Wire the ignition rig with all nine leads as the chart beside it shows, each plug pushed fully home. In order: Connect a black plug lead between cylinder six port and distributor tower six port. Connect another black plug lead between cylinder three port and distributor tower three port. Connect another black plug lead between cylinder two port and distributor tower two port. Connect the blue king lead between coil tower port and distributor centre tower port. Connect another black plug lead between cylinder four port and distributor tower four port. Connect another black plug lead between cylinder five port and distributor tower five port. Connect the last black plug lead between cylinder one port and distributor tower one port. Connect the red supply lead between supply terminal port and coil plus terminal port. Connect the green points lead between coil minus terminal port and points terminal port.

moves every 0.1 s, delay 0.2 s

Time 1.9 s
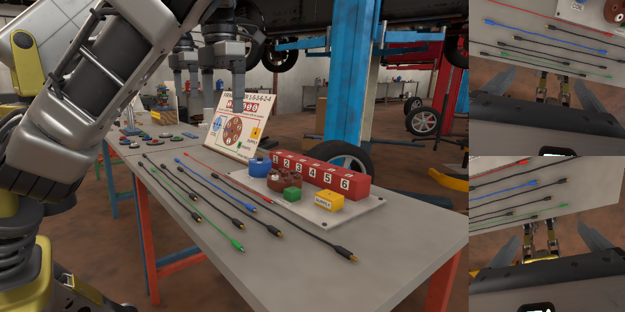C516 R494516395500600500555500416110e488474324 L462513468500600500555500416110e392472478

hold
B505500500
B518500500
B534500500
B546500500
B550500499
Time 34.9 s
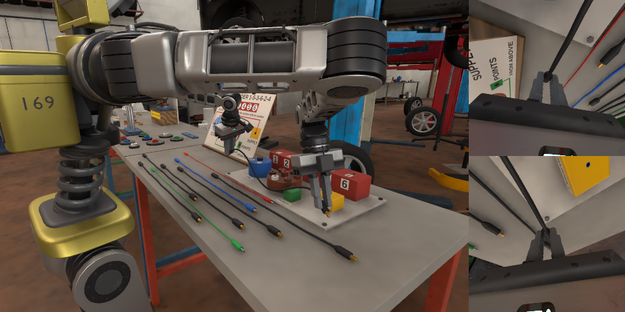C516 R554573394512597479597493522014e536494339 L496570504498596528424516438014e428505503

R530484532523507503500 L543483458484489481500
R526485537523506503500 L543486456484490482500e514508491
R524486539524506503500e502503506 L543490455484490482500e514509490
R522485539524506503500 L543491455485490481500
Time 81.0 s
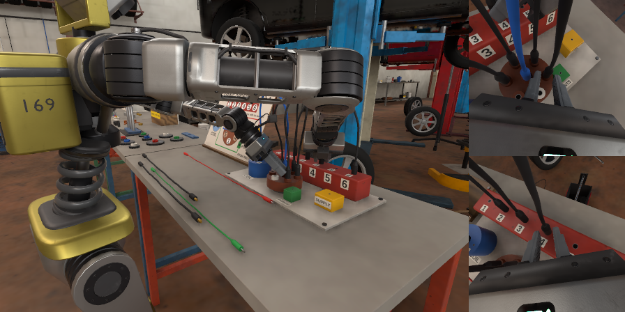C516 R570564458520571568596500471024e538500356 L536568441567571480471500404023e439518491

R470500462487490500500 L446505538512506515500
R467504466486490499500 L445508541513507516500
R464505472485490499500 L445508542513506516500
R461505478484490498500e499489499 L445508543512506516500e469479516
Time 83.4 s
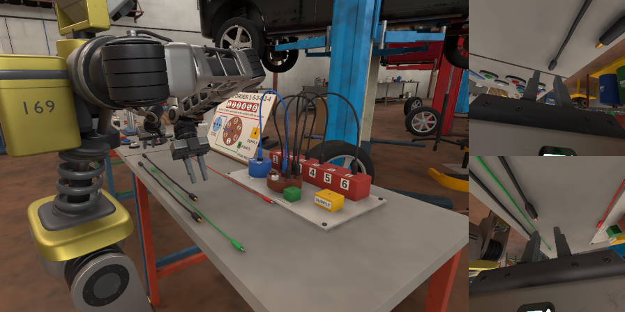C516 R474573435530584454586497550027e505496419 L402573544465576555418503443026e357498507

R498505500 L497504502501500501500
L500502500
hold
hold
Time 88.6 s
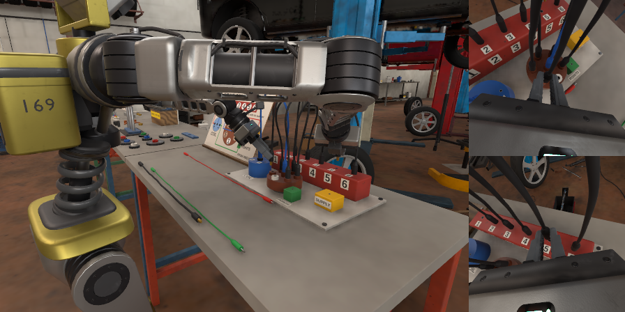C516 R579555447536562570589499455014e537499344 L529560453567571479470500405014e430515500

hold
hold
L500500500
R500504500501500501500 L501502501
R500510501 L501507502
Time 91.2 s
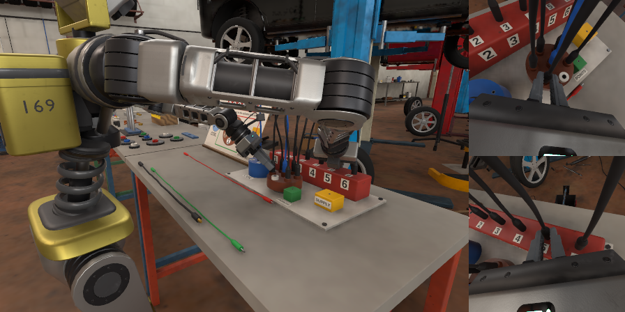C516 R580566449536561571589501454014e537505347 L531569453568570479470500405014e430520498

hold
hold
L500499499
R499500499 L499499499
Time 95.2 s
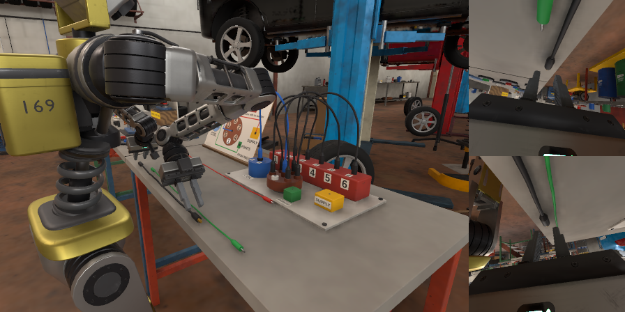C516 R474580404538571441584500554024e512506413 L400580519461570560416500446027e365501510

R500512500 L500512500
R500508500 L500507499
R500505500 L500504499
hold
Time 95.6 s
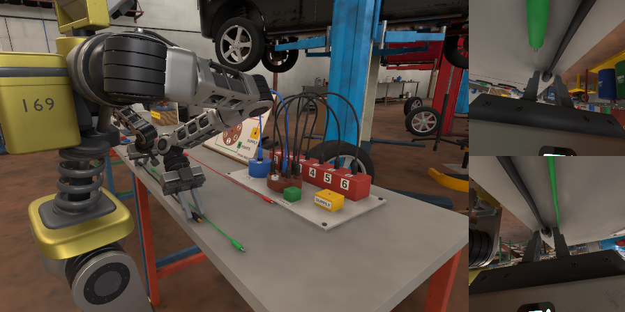C516 R475585404538571441584500554024e511510413 L400585519461570560416500446027e367505510

R500504500500500501476 L500503500499500499474
hold
hold
hold
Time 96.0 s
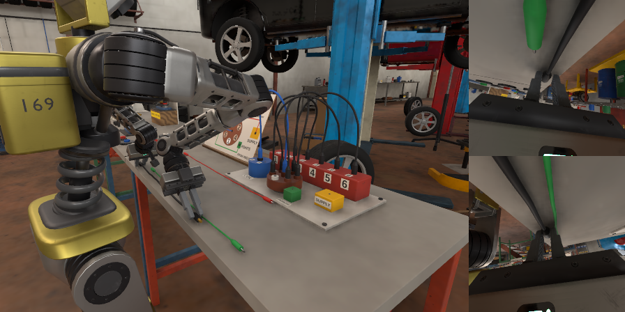C516 R475585404539570441584499554014e511510413 L400586519461570560416500446020e367505510

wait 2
R499500499501500502500 L501499501
R500495499503501503500 L504493501498499497500
R506486500508503504500 L516483503496496492500
R512479501513504505500 L529477503493493487500
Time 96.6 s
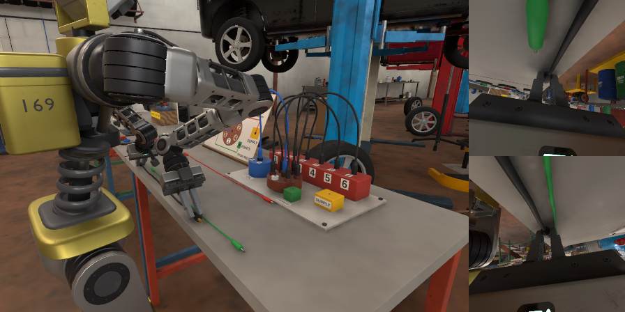C516 R475585404539571441584499554014e511510413 L400585519462571559416501446014e367505510

R518482502517506506500 L543480505491491483500
R522488503520507507500 L552486507490490480500
R525491505521508507500 L557490506490489479500
R526492506520507506500 L559490505491489480500e521495507
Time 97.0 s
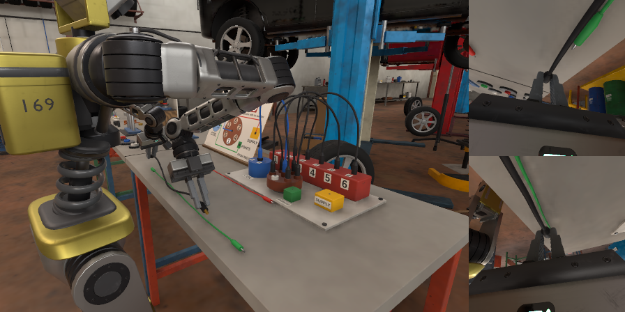C516 R481578405529585456588494547014e522501404 L414577521472584547424510436014e365501510

R527492508519507505500 L560490504491489481500e524496507
R528492509519507505500 L562489502492490481500e527495507
R529491512518508504500 L562489499492490481500
R529489514518507503500 L563487497493490482500
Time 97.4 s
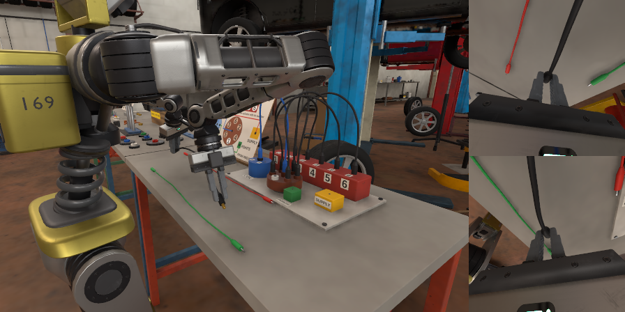C516 R492574408518597481593490535014e534492382 L440573522492595530441520422014e375499513

R527489516517507503500e505494454 L563487495493491483500
R525491518517507503500e502495461 L564488493493492484500
R524491521517507503500e500501466 L564489491492492484500
R522491523517506503500e499503471 L564489489492492484500
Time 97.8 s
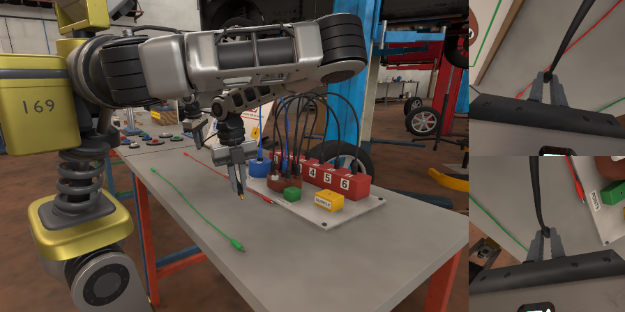C516 R504570414512599506597487521014e538490359 L468567520513597519458523412014e388499514

R520491523516506504500 L564490488492492484500
R520491524517506504500 L563490486492492484500
R519491524517506504500 L562490485492491484500
R520490523518506503500 L562489483492491484500
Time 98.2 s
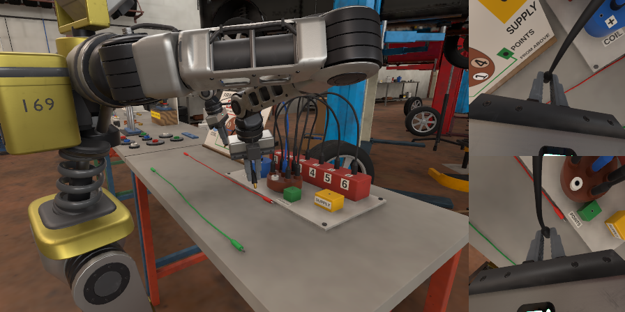C516 R513566422510596526599487510014e538490346 L492563515531594511473520406014e404501513

R520490523518506504500 L562489482492491483500
R520490522518506504500 L561490482493491483500
R519491522517506504500 L558492482493491484500e533507483
R519493521516505504500 L554494483494492485500
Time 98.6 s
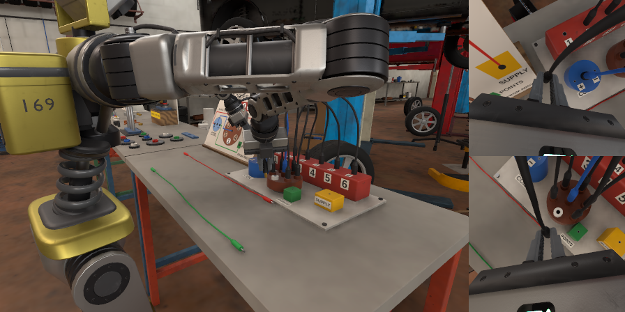C516 R523561433508585552600493496014e536494339 L523557506554584504492510401014e419505508

R515497518513504503500 L543498488496493488500
R510501514508502502500 L530503492497495492500
R504504509504501501500 L517505496499498496500
R501504505 L508505499500500498500
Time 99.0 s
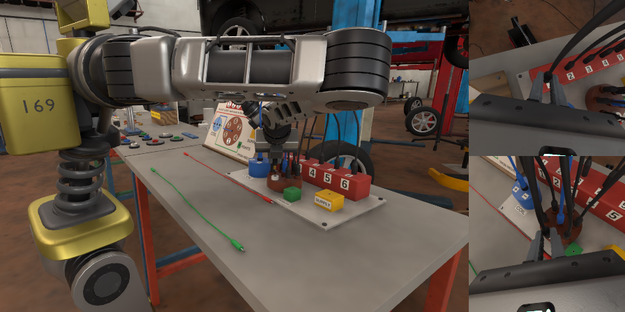C516 R530559442509572568599499488014e535498336 L544555499569573504504501400014e433509500

R500502502
hold
R500500500
hold
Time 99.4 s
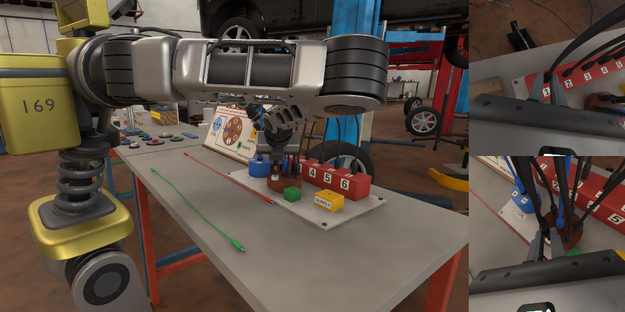C516 R531561444509571570599500488014e536499337 L547557498571570503505500400014e436511496

R500501500 L500502500
R499505500 L500506501500499500500
R499510499e500503503 L500511501
R500512499e500504503 L500513501
R500512499e500505503 L500511500
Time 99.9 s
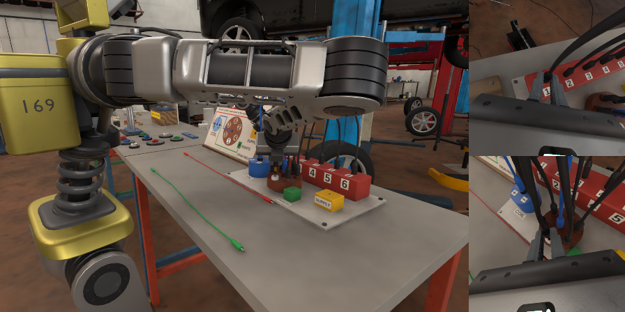C516 R531562444509571570599500488014e536500337 L547558499571571504505500400014e436512496

R500511500e500506502 L499511500
R500509500e500505503 L500509500
R500506500e500503501 L500506500500500501500
Re500502502
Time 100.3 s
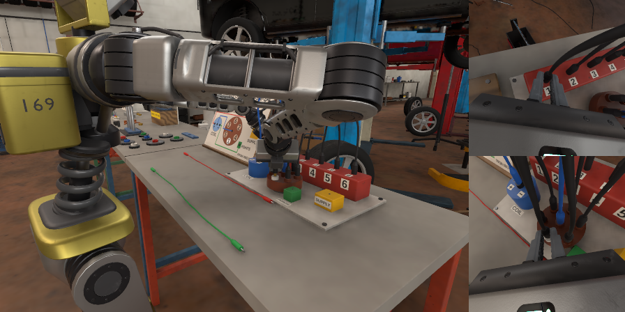C516 R531566443509571570599500488014e536501338 L547563499571570504505500400014e436514495

hold
hold
hold
R500507500 L498509500
R500513500 L498515500
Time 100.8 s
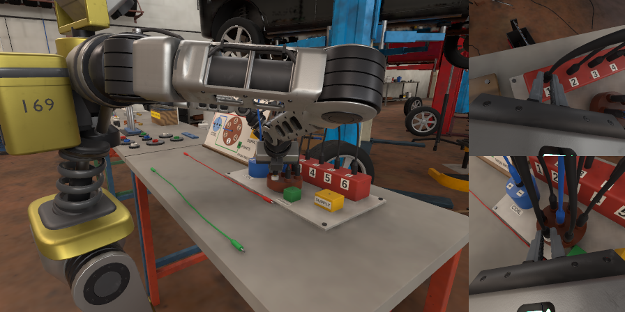C516 R531567443509571570599500488014e536502338 L547563499571570504505500400014e437514495

R500519500 L498520500
R500523500 L498523500
R500520499 L498523500
R500519499 L498518500
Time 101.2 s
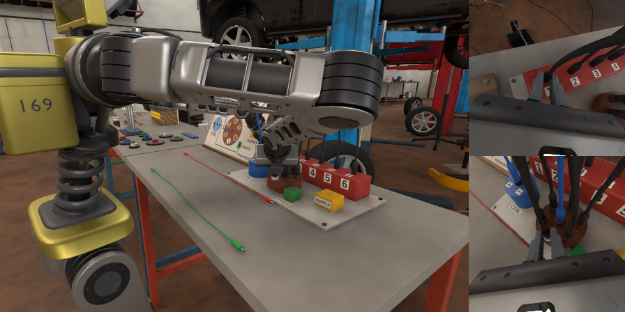C516 R531569443510569572599499488014e536504338 L547565499572569504505501400014e437516494

R500511500496501502500 L499511500
R500503501 L499503500
R500502501 L499501500
R500501501
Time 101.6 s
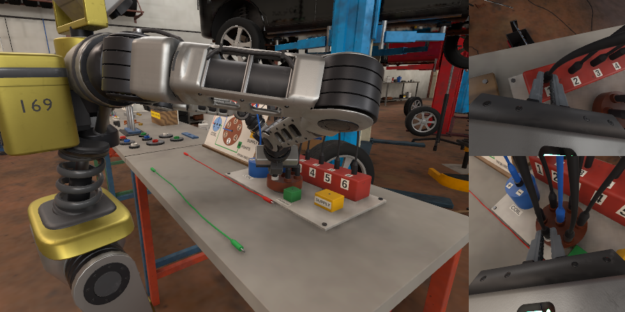C516 R531569443510568573599499488014e535505338 L547566499573569504505501400014e437516494

hold
hold
R500501501499500501510 L499501500500500501510
hold
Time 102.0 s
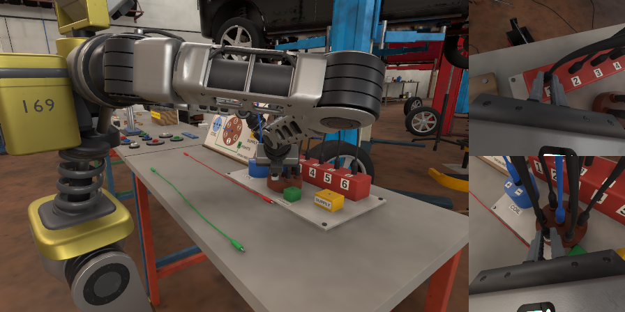C516 R531569443509570571599500487014e536504338 L547566499571570504505500400014e437516494

hold
R500500500
R500499497 L498498500
R499497494 L494497500
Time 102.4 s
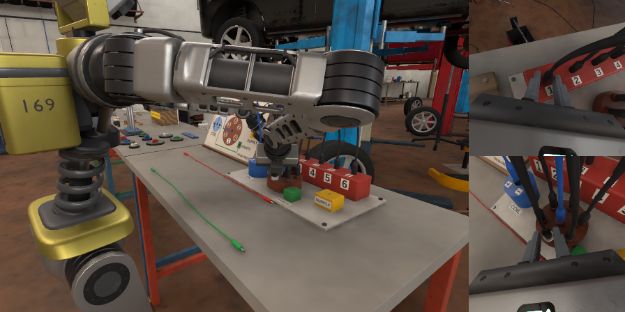C516 R531569444508571570599501487024e536503339 L547566499570571504505500400024e437516494

R498494487498499499500 L484494500501501502500
R496490478495498498500 L470489501502503505500
R494491476490497496500 L456488506503506510500e471483524
R492498482483495494500e503482508 L447492513506509516500e470478522
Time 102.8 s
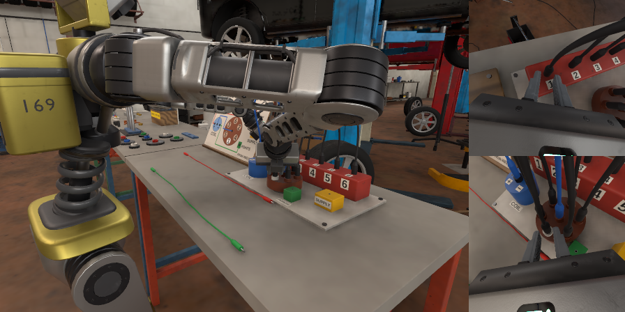C516 R530567439508572569599499488024e535502336 L542564499569572504504502400024e434515497

R491503490478493493500 L443498519508512520500e473478518
R491506495477492493500 L443502522508514523500
R491507495476492493500 L443505525509514523500
R491506495476492493500 L444507527511513523500
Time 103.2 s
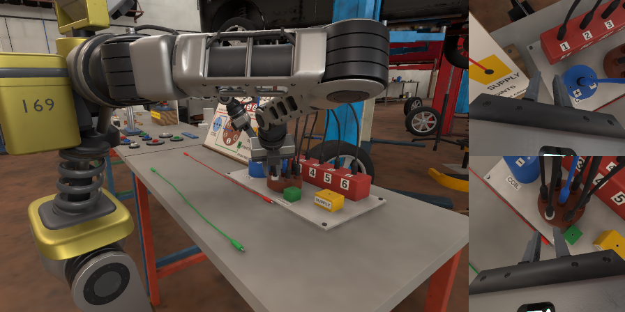C516 R526567433510587549599489498024e536495338 L519561505551586504488511401024e421507507

R491504495476492493500 L445509529512512523500
R492504495477492493500e498486546 L447509531512512523500
R492504496477492494500e495487547 L447510533512512523500
R493504497477492494500 L447509534512512522500
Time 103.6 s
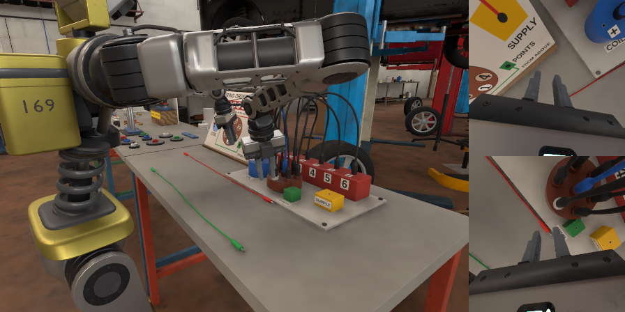C516 R523569431514597521598483513024e538490356 L499563516525596511468519407024e413502510

R494504498477492493500 L448509534512512522500e489493503
R495504499477492493500 L449509535512512523500
R498504500476492494500 L450508535511512523500
R502504500476492495500 L450507534511512523500
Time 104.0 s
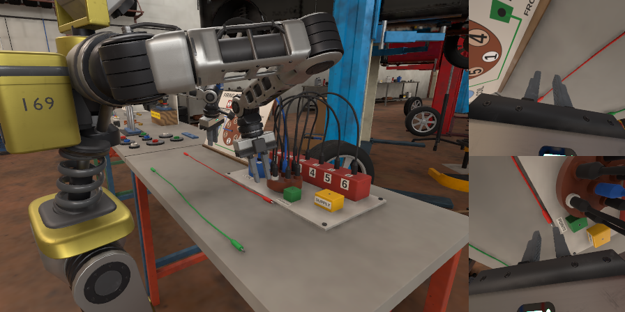C516 R520570429522597489593482531024e535486376 L476567531497596527445521419024e408498512

R505503501476493495500 L452506533511513523500e492498502
R507504501476494495500 L454506532511513522500e493498502
R507505501479495496500 L461507527509511519500
R507506501484496498500e483511523 L471508520507508515500
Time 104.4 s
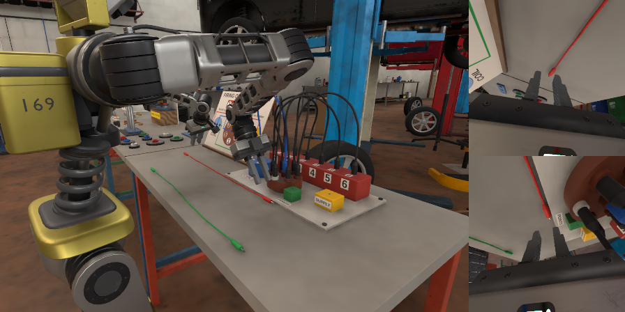C516 R521572429532585459588490547024e528489395 L455571546473585546426512434024e403497513

R505507500490498499500e488510516 L482509512505504510500
R503507500496499499500 L493508506503502505500
R501506500499499499500 L498506501
hold
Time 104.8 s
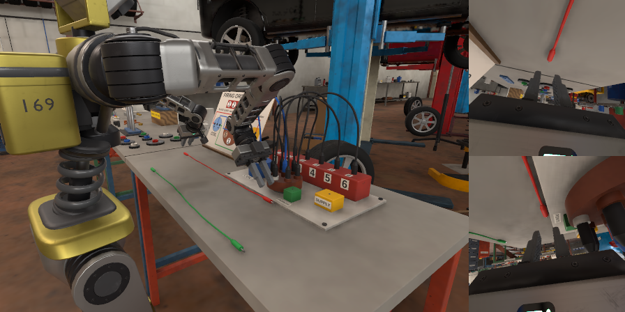C516 R523574430537572441585500553024e521495405 L442574556462571559417501445024e402498513

L500500500
hold
hold
R501508499500500500495 L499508501
R501515499 L498515501499500499500
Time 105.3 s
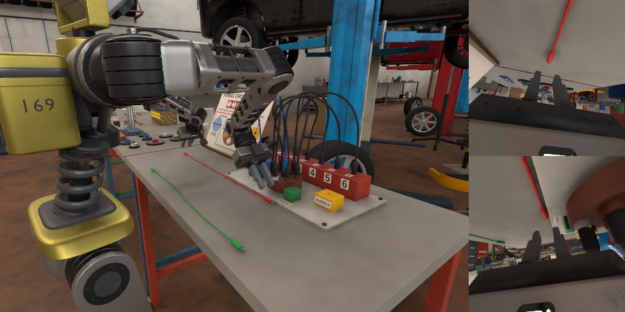C516 R523576430538571441584500554024e520496406 L442575556461570560416500445024e402499513

R501518499 L499519501
R500516500 L500518500
R498510499 L500516499
R496504497 L500511500
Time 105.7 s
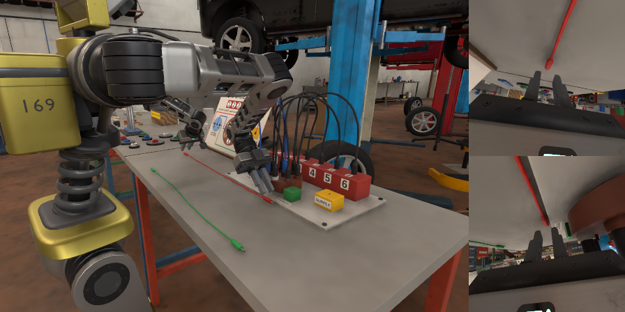C516 R524581429538571440584500554019e520500406 L441580557462571559416500445024e403502513

R493501495 L500507500
R491500493 L501504500
R492502495
R497503499
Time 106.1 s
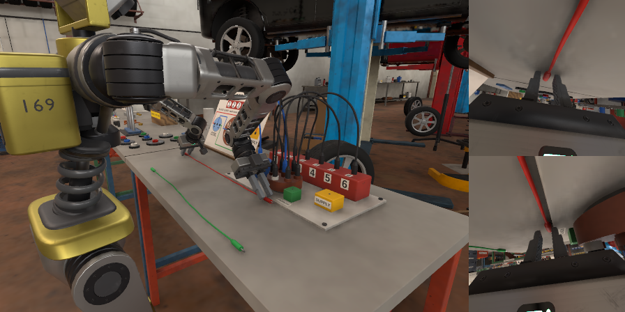C516 R522583428539571441584500554019e520501406 L441586556462571559416500445024e405505512

R499505500
R499508500
R499509500
R497509499500500502480 L500503500500501500476
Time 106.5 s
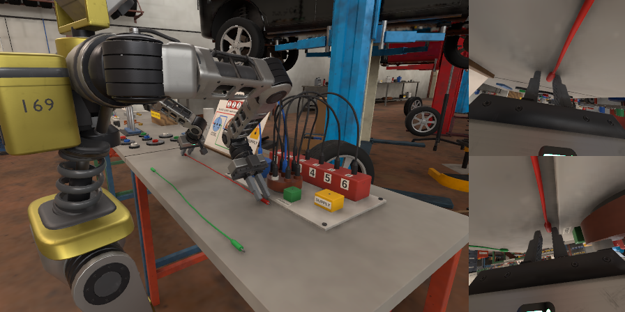C516 R521584427539570441584499554019e520502406 L441586556461571559416500445024e405505512

hold
hold
L501503501499500499500
hold
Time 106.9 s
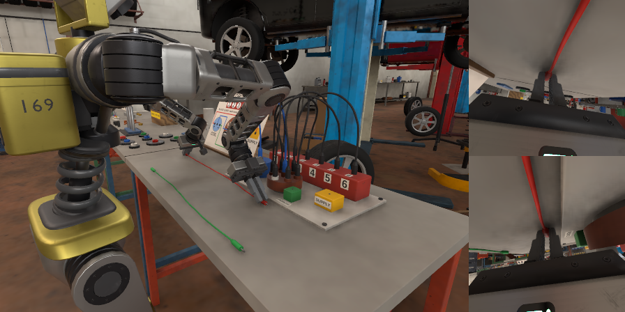C516 R520586427539571441584500554010e519503406 L441585556462570560416500446010e405505512

hold
R501498500 L501498500499500499500
R501492499503500501500 L503493498498499497500
R503482494508501504500e517475482 L512482491495497492500
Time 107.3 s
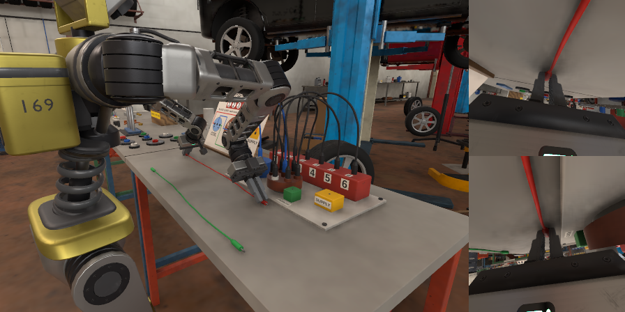C516 R520586427538571441584500554010e519503406 L441585556462571559416500446010e405505512

R504475489514501507500 L521475481491495487500
R508479485519502510500 L532478471488493483500
R512486483522503512500 L538485465486491480500
R517489485523503513500 L543488462485491479500
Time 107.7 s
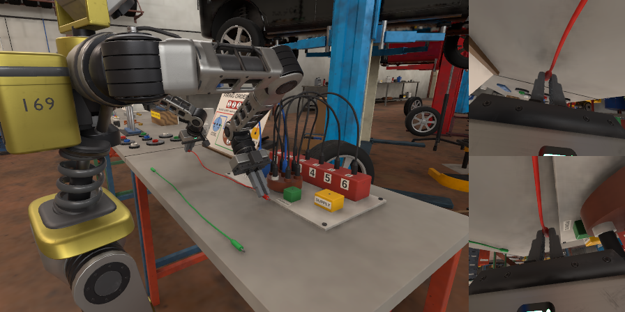C516 R521579425534579449584498554010e526494398 L446579552468579552419505442010e402500513

R521489488522504513500 L544489462485491478500
R526489492522505512500 L544489461485492478500e501499500
R530490496522505512500 L544487462485492479500e502499500
R533490498521505512500 L546486461485492479500e505500500
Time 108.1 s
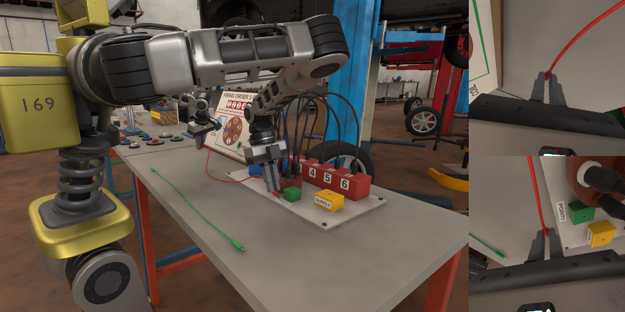C516 R528573418516596478587496548010e537487369 L464573536489595530430514430010e401499514

R534490498521505512500e496508449 L546487461485492479500
R533490498522506511500e493505455 L546486462485492479500e504507499
R532490498523506510500 L545487462485491479500
R531492498523506510500 L544489462484491479500
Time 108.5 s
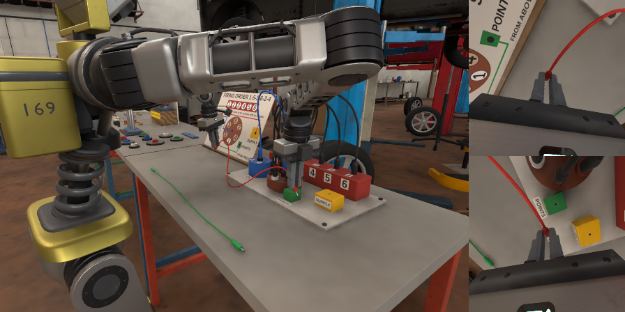C516 R541569416498599510592497540010e537490343 L483567519517598508444516418010e403499513

R531490499523506510500 L545485464484492479500
R529491498523506509500 L543487465484492479500
R527492499523506508500 L541489468485492480500e508515496
R520497502518505506500 L534495474488494484500e508512496
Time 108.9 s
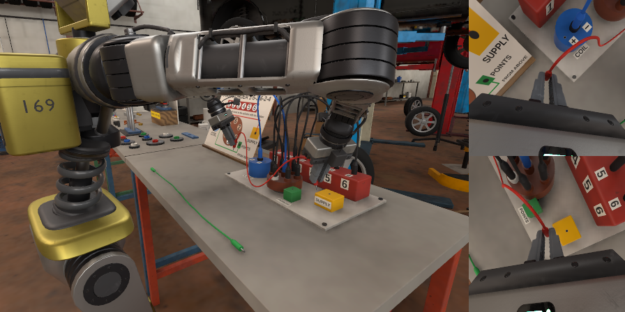C516 R553565416488591540595498532010e533495329 L500562504543590491458511410010e405505512

R513503505512504504500 L526501482492496489500
R506505506506502502500 L515505491496498494500
R501504504 L507504497
R499502502501500500500 L502503499
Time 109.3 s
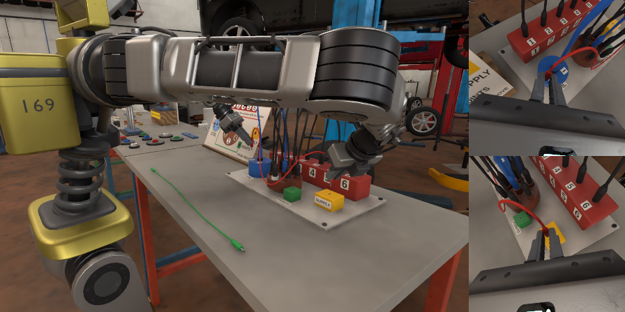C516 R564563416484572567597500523010e531500325 L517559490566572479470500405010e409510510

R499501501
hold
hold
hold
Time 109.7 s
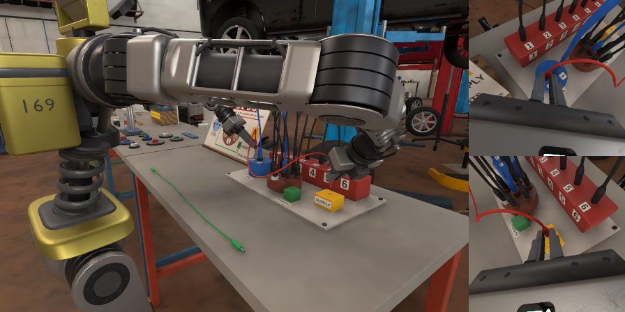C516 R564564417484570569598500522010e531501326 L519560489568570479471500404010e410512510

hold
R499505500 L500507501
R499510501 L500513501
R499512501 L501514500
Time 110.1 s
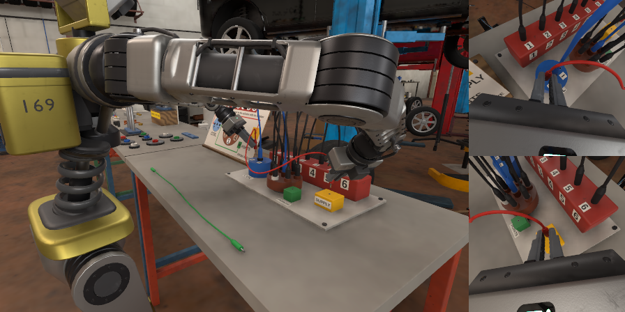C516 R564564417484570569598500522010e531501326 L518560489568571479471500404010e410512510

R500511500 L501512500
R500510499 L500510500
R500509500 L499509500
R499506500499500500500 L499507500
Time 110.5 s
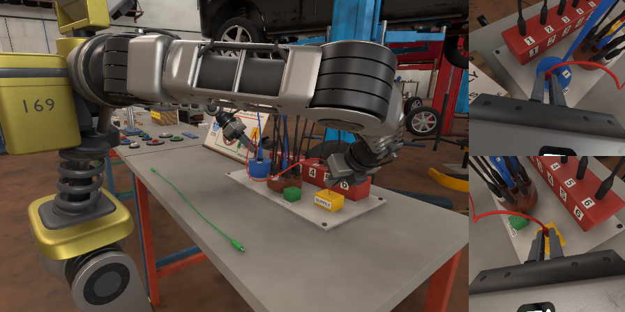C516 R564568417484571569597500522010e532502327 L519564489568571479471500404010e411514509

R499505500
hold
hold
hold
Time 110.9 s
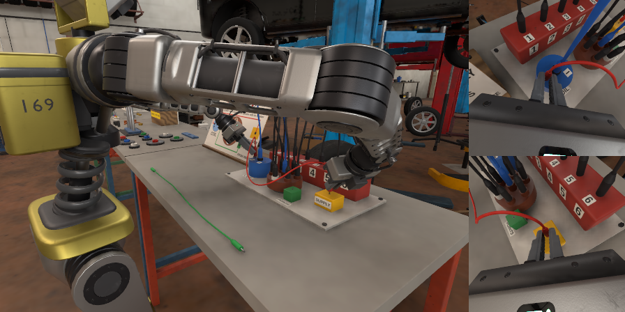C516 R564570417485570569598499522010e532503327 L519567489568570479470500404010e411516509

hold
R499507500 L500507500
R499512499 L500513500
R500518499 L500519501
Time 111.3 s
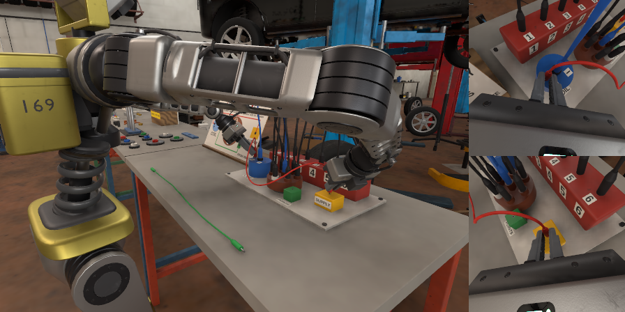C516 R564571417485571569598500522010e532503327 L519567489568570479470500404010e411516509

R500523499 L500523501
R500519499 L500520501
R500518499 L499518501
R499510500 L500511500
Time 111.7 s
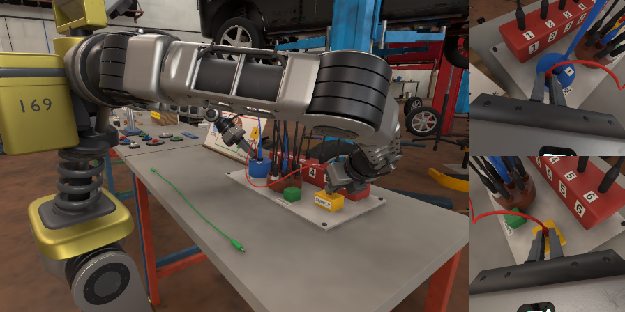C516 R564573417485569571598499522010e532505328 L519569489570568479470501404010e410518508

R499503500e501493500 L501503500
R499501500 L501501500
hold
hold
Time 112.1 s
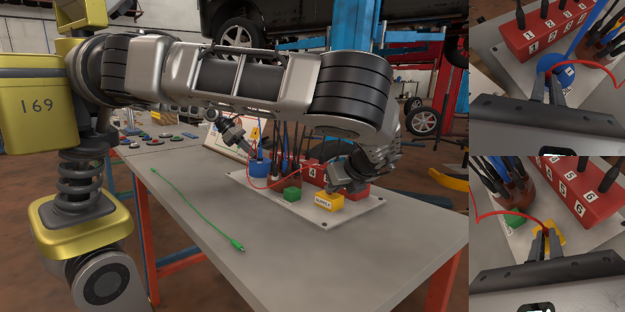C516 R564573417485569570598499522010e532504328 L519569489569569479470501404010e410517508

R499501500499499500510 L500501500500500501510
R499501500499499500509 L500501500500500501509
R501500501500500500500
hold
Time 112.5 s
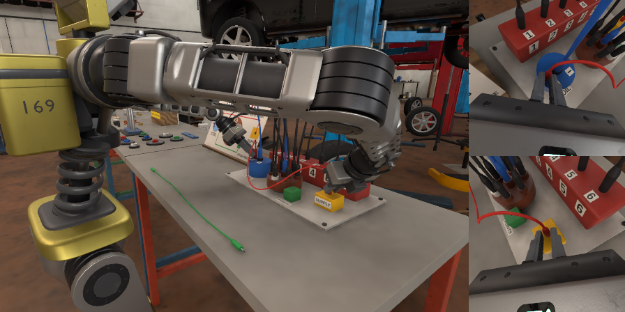C516 R564573417484571569597500523020e532503328 L519569489568571479470500404018e411517508

R500499499
R501498496 L497498502
R502496491 L490496503
R503493479497499500500 L476493506502501502500e478488508
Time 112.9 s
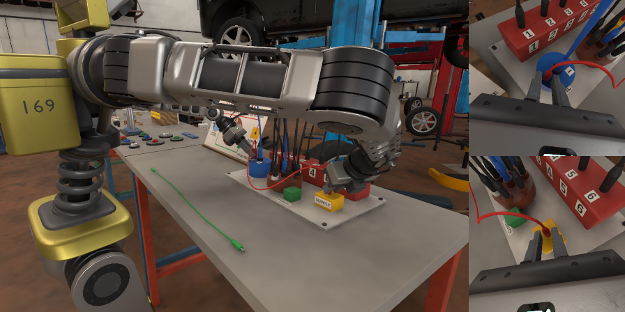C516 R564573417484571569597500523019e532503328 L519569489567571479470500404019e411517508

R502492468493498499500 L462492509504502505500
R492496467486496496500 L450496509508505512500
R479501473479493494500 L445503506512507518500
R470504480474493493500 L445506504515509522500
